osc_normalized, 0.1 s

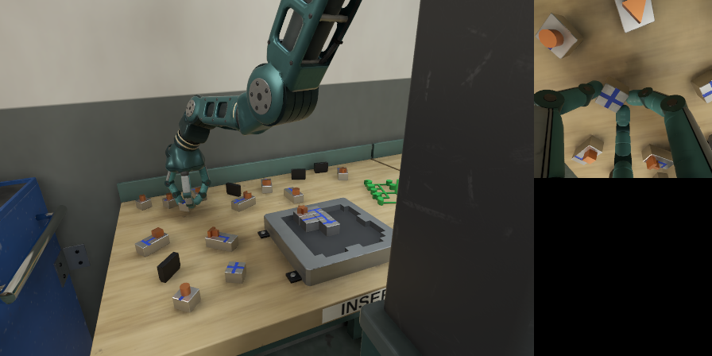R 520 238 40, 0 0 -100, -61 -79 0, 25, tips 0 -37 153, 11 7 150, -11 6 150. Base. Camera -218 223 366, 90 -23 -36, -27 -96 -5

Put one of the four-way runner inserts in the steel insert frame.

[-0.001, 0.003, 0.092, 0.000, 0.000, 0.000, 0.86, 0.000, 0.000, 0.000, 0.006, -0.001, 0.003, 0.000, 0.000, 0.000, 0.000, 0.000, 0.000]
